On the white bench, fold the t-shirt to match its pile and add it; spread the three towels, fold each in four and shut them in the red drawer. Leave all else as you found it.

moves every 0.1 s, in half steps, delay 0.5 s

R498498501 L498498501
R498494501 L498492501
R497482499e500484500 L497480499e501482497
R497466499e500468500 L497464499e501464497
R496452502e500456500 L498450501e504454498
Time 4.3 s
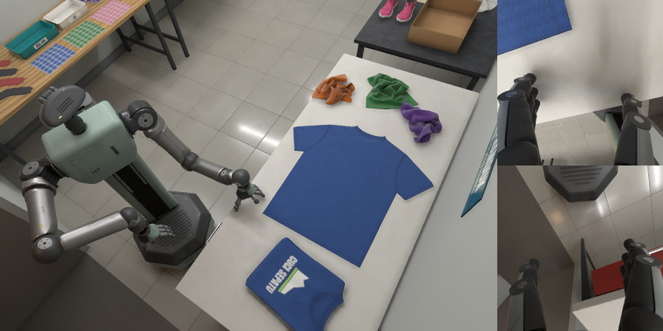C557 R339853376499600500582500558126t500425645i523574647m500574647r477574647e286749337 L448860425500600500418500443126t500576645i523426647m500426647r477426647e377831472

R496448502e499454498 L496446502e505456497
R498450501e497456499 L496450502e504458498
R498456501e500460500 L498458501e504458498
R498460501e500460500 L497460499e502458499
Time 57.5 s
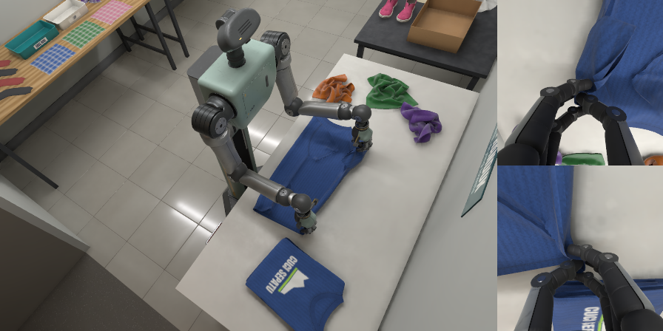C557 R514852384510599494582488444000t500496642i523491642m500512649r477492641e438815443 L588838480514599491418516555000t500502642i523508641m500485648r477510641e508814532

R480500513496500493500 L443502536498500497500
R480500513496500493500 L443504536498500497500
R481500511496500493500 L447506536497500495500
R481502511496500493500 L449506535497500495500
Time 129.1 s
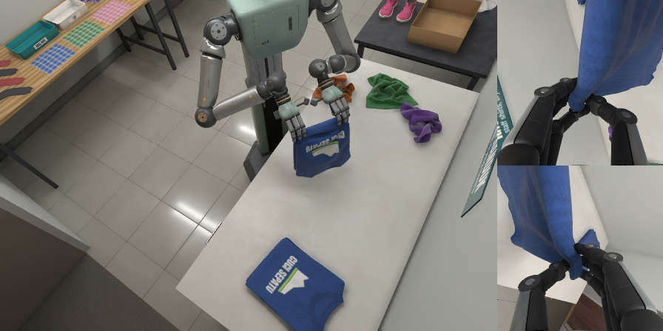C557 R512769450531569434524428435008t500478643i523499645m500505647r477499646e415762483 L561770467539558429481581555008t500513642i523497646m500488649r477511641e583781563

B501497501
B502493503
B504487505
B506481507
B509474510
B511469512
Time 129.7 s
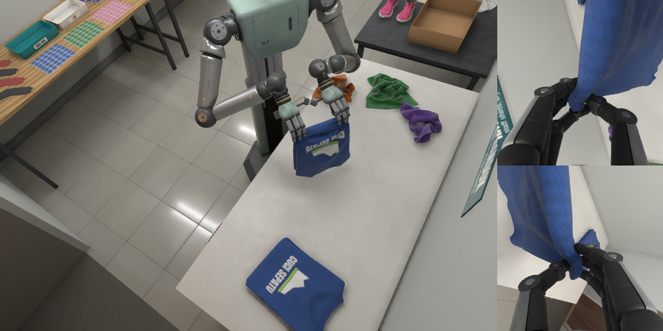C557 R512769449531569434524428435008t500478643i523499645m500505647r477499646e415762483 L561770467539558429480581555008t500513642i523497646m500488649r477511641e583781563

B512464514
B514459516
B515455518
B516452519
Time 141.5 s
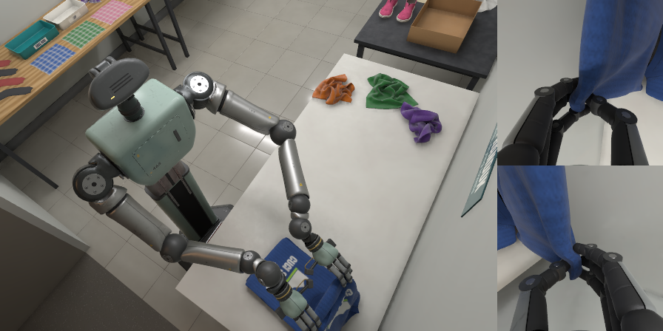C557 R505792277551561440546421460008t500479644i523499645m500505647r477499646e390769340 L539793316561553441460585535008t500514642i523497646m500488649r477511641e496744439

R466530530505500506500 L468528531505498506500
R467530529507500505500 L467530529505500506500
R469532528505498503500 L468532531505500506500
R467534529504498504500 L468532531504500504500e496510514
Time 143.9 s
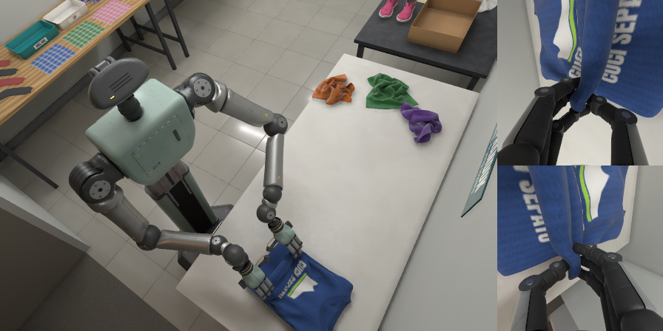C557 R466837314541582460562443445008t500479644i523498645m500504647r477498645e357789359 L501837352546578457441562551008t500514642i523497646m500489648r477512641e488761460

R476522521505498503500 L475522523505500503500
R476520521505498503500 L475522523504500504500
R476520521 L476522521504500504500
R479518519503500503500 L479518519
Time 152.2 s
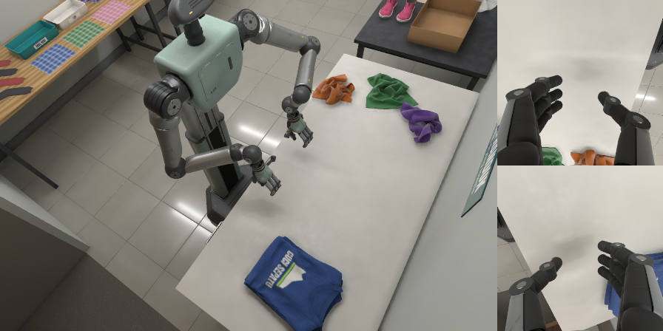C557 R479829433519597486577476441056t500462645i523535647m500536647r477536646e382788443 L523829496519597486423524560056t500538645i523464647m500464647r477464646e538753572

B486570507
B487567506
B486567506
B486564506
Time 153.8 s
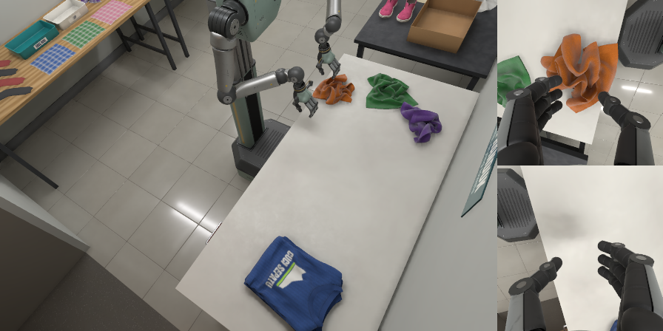C557 R531829540520597487581476447056t500462645i523535647m500536647r477536646e433788541 L571829606520597487419524554056t500538645i523464647m500464647r477464646e580753680

B497514502
B498509501
B499504500
hold
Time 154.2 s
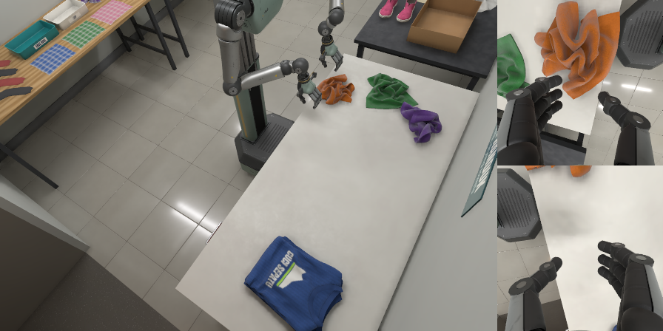C557 R537829552520597487582476447056t500462645i523535647m500536647r477536646e438788553 L575829618520597487419524553056t500538645i523464647m500464647r477464646e584753693

hold
hold
hold
R497500509i500499500m500499500 L507502510500506500500t500499500
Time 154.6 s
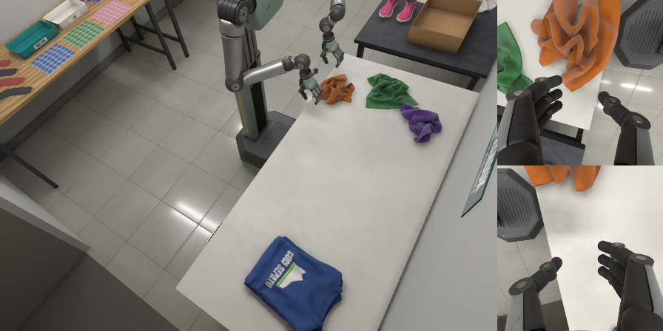C557 R538829555520597487582476447056t500462645i523535647m500536647r477536646e440788557 L577829621520597487419524553056t500538645i523464647m500464647r477464646e585753698

R497502517501500502500t500504500i500496500m500496500r500496500 L517504515501512502500t500495500i500504500m500504500r500504500e506478524
R496504519501498502500t500505500i500495500m500495500r500495500 L522504519501516502500i500505500m500505500r500505500e511466528
R495506522501498502500t500505500 L525506520501518502500t500495499r500505500e508468531
R494508523502498503500i500498500m500498500r500499501 L525508520501518502500t500494499
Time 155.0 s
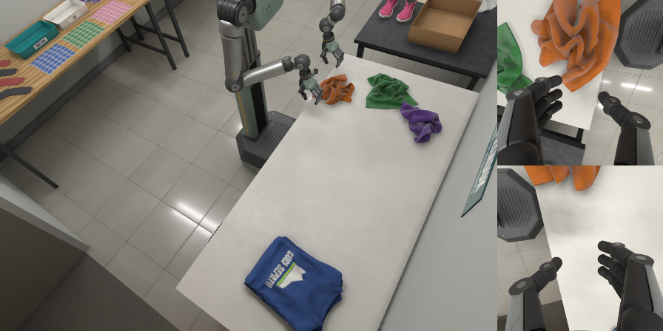C557 R538829555520597487582476447056t500462645i523535647m500536647r477536646e440788557 L577829621520597487419524554056t500538645i523464647m500464647r477464646e585753698

R495508525t500509498i500495499m500495499r500496499 L526510521502520503500t500498500r500501500
R495508529502498503500t500501500i500499500m500499500r500499500 L526514521502524503500t500496500i500502500m500502500r500502500
R495508529502498503500 L526516521502524503500t500501500i500501500m500501500r500501500
R496510531504498502500 L525518520502526503500t500501500
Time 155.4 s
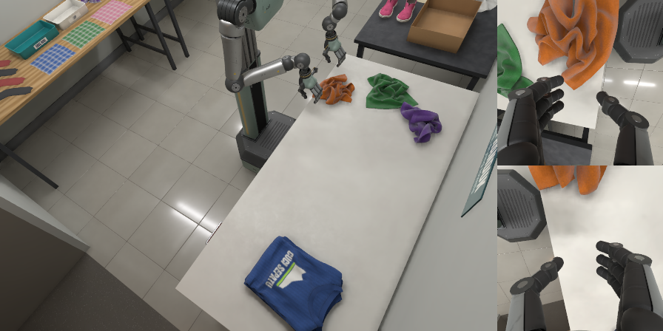C557 R537830560518598488583478448048t500466645i523531647m500532647r477532646e440787556 L582831625517598487426522564047t500533645i523468647m500468647r477469647e587747704

R496512531502498503500 L526520519503528501500e492496517
R496514531502498503500 L522522515503528501500
R496514531502498503500 L518524512502530503500
R498516533502498503500 L513524506502530503500
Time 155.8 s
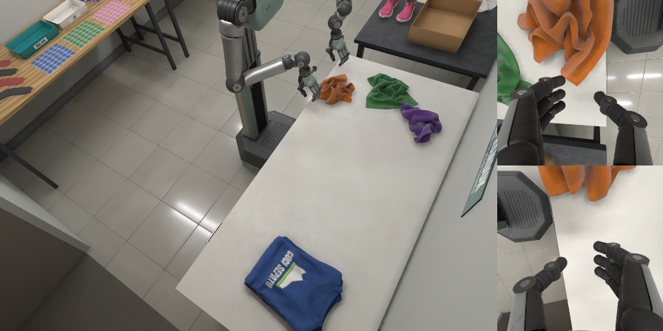C557 R537832566516598490584481449043t500469645i523530647m500530647r477531646e442788556 L588834629512598486438519576044t500531645i523470647m500470647r477470647e586744710

R500516533502496503500 L511526502504528502500
R501518535504496502500 L506532498504524502500
R500518533504496502500 L502536496504518502500
R500520533502494503500 L498540494504514499500
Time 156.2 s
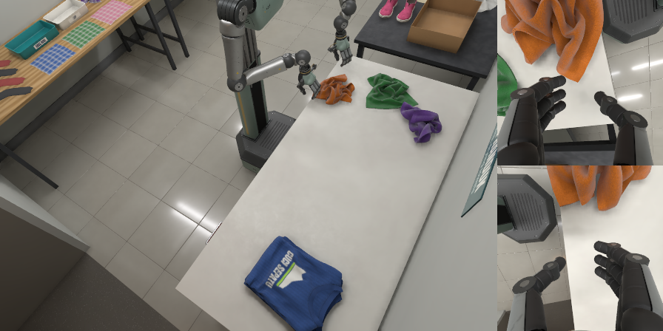C557 R536836573513599491585484450044t500468645i523530647m500530647r477531646e443788557 L593839633507599486456516588045t500532645i523470647m500470647r477470647e585743713

R502520532502494503500 L497540492504512499500
R503520529502494503500 L497540492503512501500
R500518526502494503500 L497536492503512501500
R500514519502496503500 L499526491503510501500
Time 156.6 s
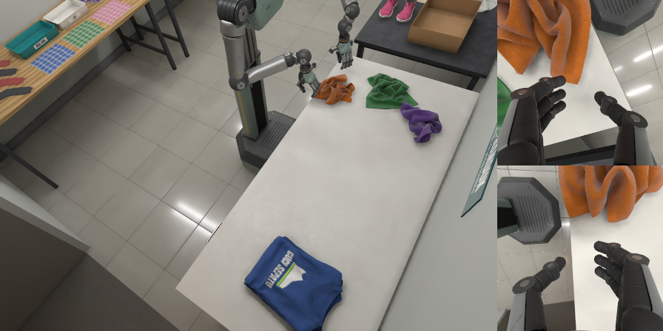C557 R537840580511599494587487452044t500468645i523530647m500530647r477531646e445789561 L595847632503599488470512595045t500532645i523470647m500470647r477470647e585745709

R501510516502496503500 L498518487503508501500
R499510513 L499512484
R499508510501498502500 L500510481
R498506508502498503500 L503506479
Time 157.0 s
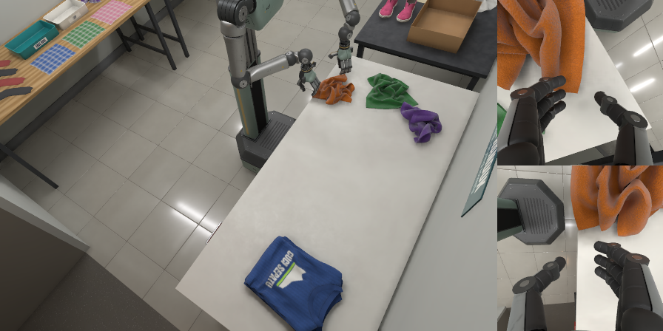C557 R538845586508600495589491456044t500468645i523530647m500530647r477531646e448790565 L594856631502600491479510597045t500532645i523470647m500470647r477470647e585750704

R499504506502496503500 L502504477
R498504504 L503502479
L501500480
R498500501
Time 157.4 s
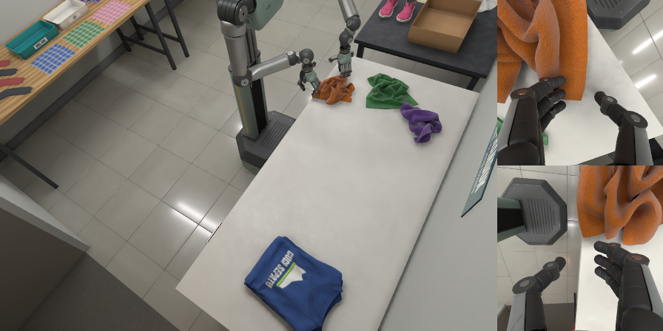C557 R538847589507600496590492457044t500468645i523530647m500530647r477531646e449790567 L595859628501600492481508598045t500532645i523470647m500470647r477470647e585752700

hold
Li500499500
L497500499
hold
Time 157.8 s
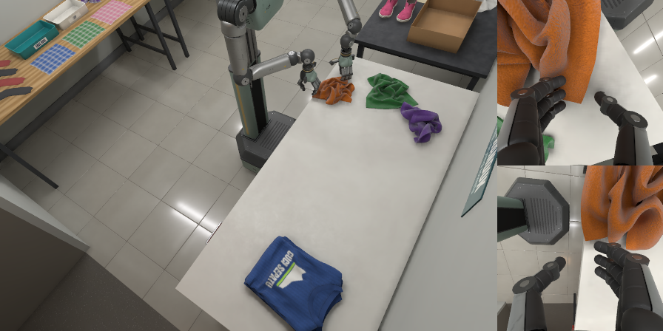C557 R538848590505600497591494459044t500468645i523530647m500530647r477531646e450790569 L596860623501600492481509598045t500532645i523470646m500470647r477470647e585754695

hold
R496498498
hold
hold
hold
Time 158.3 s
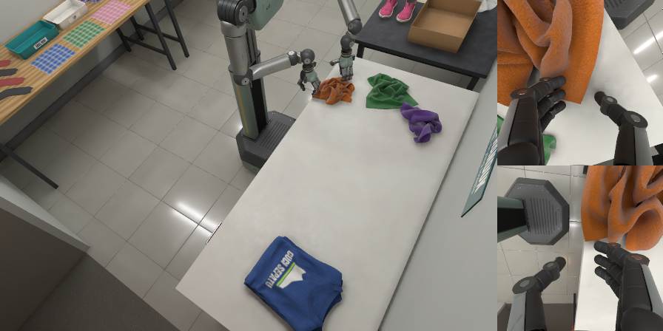C557 R538848590505600497591494459044t500468645i523530647m500530647r477531646e450790569 L596860623501600491481509598045t500532645i523470646m500470647r477470647e585754695

Li500498501
L497500499
hold
L497502499
hold
hold
Li500499500
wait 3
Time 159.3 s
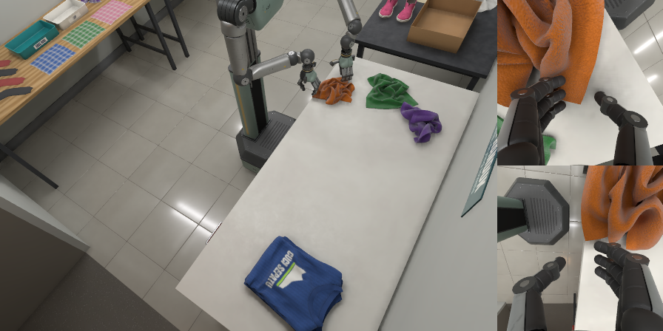C557 R538848590505600497591494459044t500468645i523530647m500530647r477531646e450790569 L596860623501600491481509598045t500532645i523469647m500470647r477470647e585754695

L499492498
L499486498
L498482497
L498480497i500501500
L499482491i500501500
L497488485
L496494479
L496498479
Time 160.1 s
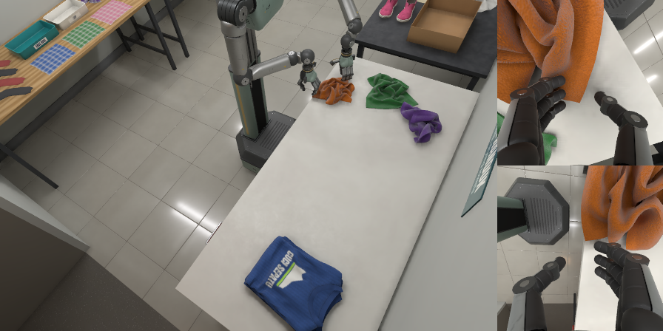C557 R538848590505600497591494459044t500468645i523530647m500530647r477531646e450790569 L596858623501600491481509598045t500532645i523469647m500470647r477470647e586753695

L497504485
L498512494
L499516498
L497516499
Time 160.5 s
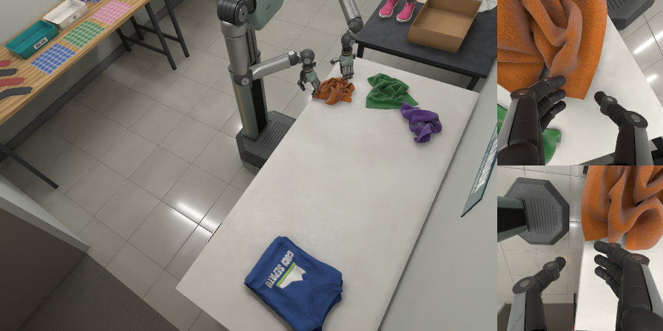C557 R538848590505600497591494459044t500468645i523530647m500530647r477531646e450790569 L596855619501600491481509598045t500532645i523470647m500470647r477470647e586753693

L497510499
hold
Li500499500
hold
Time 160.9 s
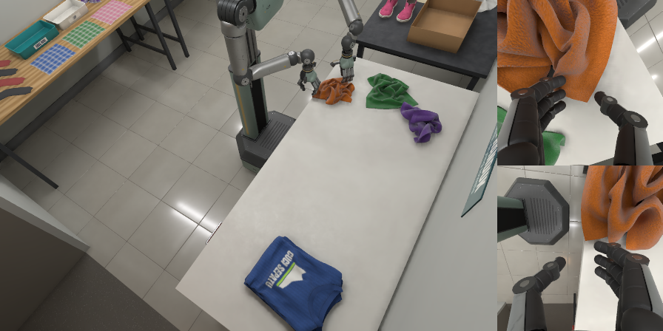C557 R538848590505600497591494459044t500468645i523530647m500530647r477531646e450790569 L596858618501600492481509598045t500532645i523470647m500470647r477470647e586755691

hold
hold
L498502501
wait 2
Li500499501
hold
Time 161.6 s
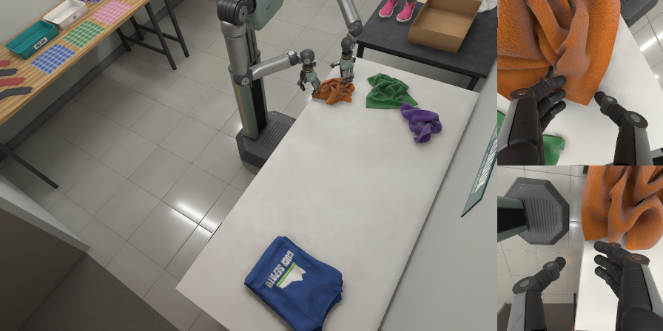C557 R538848590505600497591494459044t500468645i523530647m500530647r477531646e450790569 L596859618501600491481509598045t500532645i523470646m500470647r477470647e586755691

hold
L497502499
Li500498501
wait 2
Lt500497500i500503500m500503500r500503500
L498502497t500495500i500505500m500505500r500505500
L499502496
L499502496t500495500i500505500m500505500r500505500
L499502496t500495500i500504500m500505500r500505500
L499502496t500495500i500504500m500505500r500505500
L499504496t500495500i500504501m500505500r500505500
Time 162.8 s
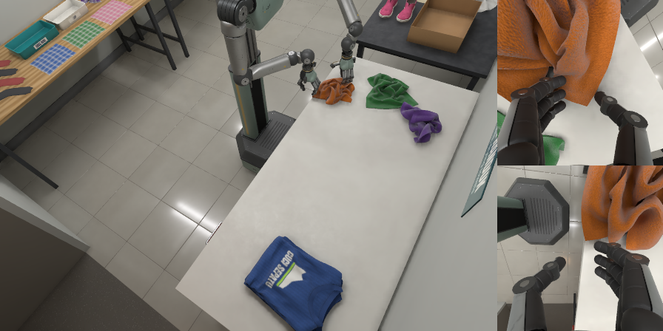C557 R538848590505600497591494459044t500468645i523530647m500530647r477531646e450790569 L596859617501600491481509598041t500530645i523472646m500472647r477472647e585755690

L498502494t500495500m500505500r500505500
L499502496t500495500i500503501m500505500r500505500
L499504496t500495500i500504501m500505500r500505500
L499504496t500495500i500504501m500505500r500505500
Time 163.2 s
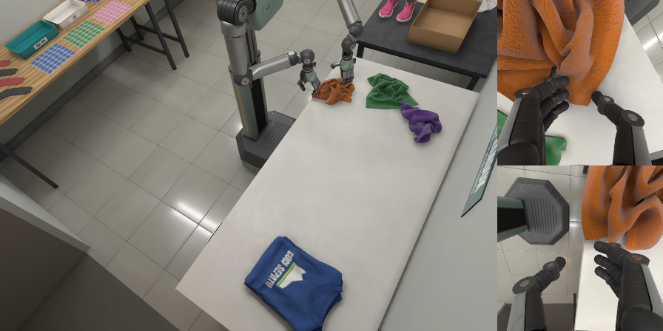C557 R538848590505600497591494459044t500468645i523530647m500530647r477531646e450790569 L596859616501600491481509598032t500526645i523476646m500476647r477477647e586756689

L499502496t500495500i500503501m500505500r500505500
L499502496t500495500i500504501m500505500r500505500
L499504496t500495500i500504501m500505500r500505500
Lt500495500i500504501m500505500r500505500
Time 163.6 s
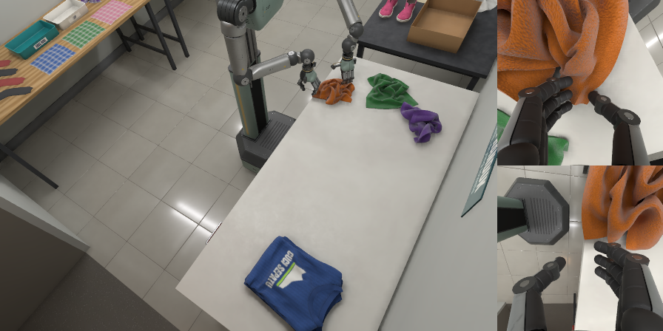C557 R538848590505600497591494459044t500468645i523530647m500530647r477531646e450790569 L596859615501600491481509598020t500520645i523482646m500482647r477483647e586756688

Lt500495500i500504501m500505500r500505500
L498502501t500495500i500504501m500505500r500505500
Lt500494500i500499500m500506500r500505500
Lt500494499i500499500m500507499r500505500
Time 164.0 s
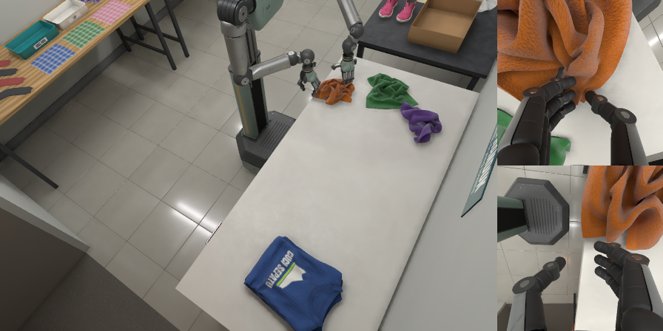C557 R538848590505600497591494459044t500468645i523530647m500530647r477531646e450790569 L597859613501600491481509598010t500515645i523487646m500487647r477489647e586756687

Lt500498499m500508499r500505500
Lt500492497i500503500m500506498r500502499
Lt500483492i500508498m500511495r500506497
Lt500475486i500513495m500515492r500510494
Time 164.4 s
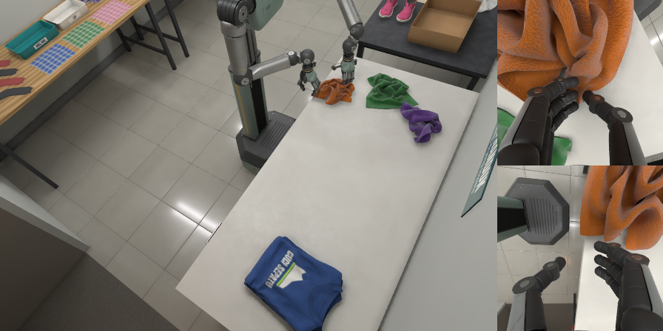C557 R538848590505600497591494459044t500468645i523530647m500530647r477531646e450790569 L597859613501600491481509598005t500512646i523489647m500490648r477494647e586756686

Lt500473485i500513495m500517492r500510495
L497502502t500475486
Li500508497r500503499
L497502502
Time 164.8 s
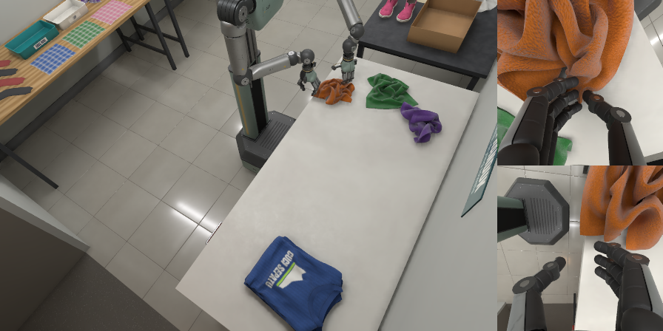C557 R538848590505600497591494459044t500468645i523530647m500530647r477531646e450790569 L597859613501600491481509598003t500512646i523490646m500491648r477499646e586756686

hold
hold
L499484503497496499500
L499468506495490496500
